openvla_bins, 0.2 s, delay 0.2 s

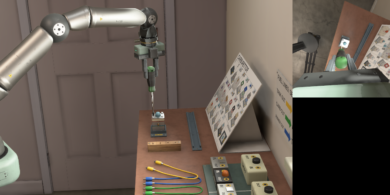R 18 -91 1909, 6 93 36, 92 -19 35, 32. Base. Camera 845, -5 -93 -35

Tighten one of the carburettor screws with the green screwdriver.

128 129 128 123 43 95 60 128 128 128
